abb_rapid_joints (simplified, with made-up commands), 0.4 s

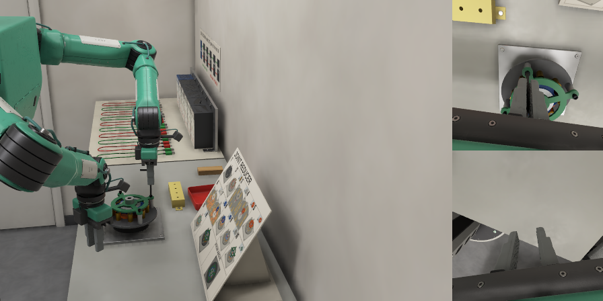R joints 81 54 -124 131 56 -64 43, 348 -239 120, -1 0 -100, 70 -72 -1, 26. L joints 79 31 -108 111 -108 72 87, 469 92 148, 0 0 -100, 4 -100 0, 5. Torso joints 812. Base. Camera 609 -1414 843, 6 93 -37, 100 -6 1
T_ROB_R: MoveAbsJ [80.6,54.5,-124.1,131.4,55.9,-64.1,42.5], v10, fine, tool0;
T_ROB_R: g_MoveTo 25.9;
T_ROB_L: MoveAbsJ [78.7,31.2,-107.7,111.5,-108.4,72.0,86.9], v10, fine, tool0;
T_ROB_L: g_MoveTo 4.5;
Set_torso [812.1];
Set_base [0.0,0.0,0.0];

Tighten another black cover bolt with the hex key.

T_ROB_R: MoveAbsJ [80.7,54.5,-124.0,131.5,56.0,-64.1,42.5], v10, fine, tool0;
T_ROB_L: MoveAbsJ [83.0,29.3,-113.0,111.3,-106.2,68.2,33.9], v60, fine, tool0;
T_ROB_L: g_MoveTo 0.3;
Set_base [0.0,0.1,0.0];
